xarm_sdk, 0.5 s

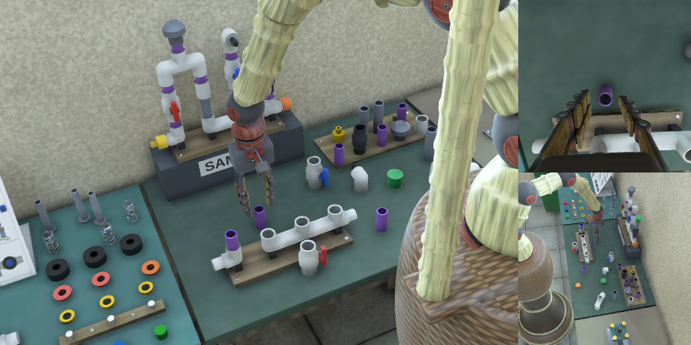R 537 287 86, -1 0 -100, 3 -100 0, 47. Base. Camera -493 565 1087, 73 -21 -65, -34 -94 -9
arm.set_servo_cartesian([536.6, 286.8, 85.8, -180.0, 0.3, 1.6])
arm.set_gripper_position(300)
base.move(0.0, 0.0, 0.0)

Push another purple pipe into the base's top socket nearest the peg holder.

arm.set_servo_cartesian([537.2, 286.0, 54.6, -180.0, 0.4, 1.6])
arm.set_gripper_position(217)
base.move(0.1, -0.2, 0.0)
